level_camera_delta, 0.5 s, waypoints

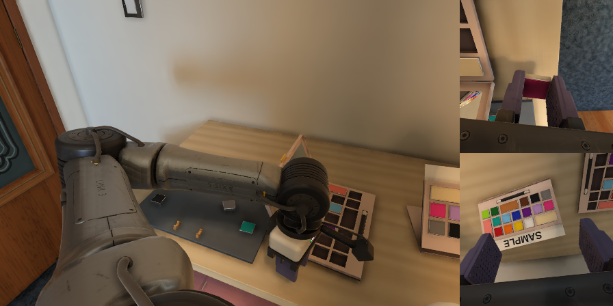R 420 202 363, 0 100 0, -91 0 41, 94. L 100 446 322, 0 100 0, -62 0 -78, 29. Base. Camera 1290, -1 54 84, 100 3 0

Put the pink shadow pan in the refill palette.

R500500500 L572512553500483500472 B500500500
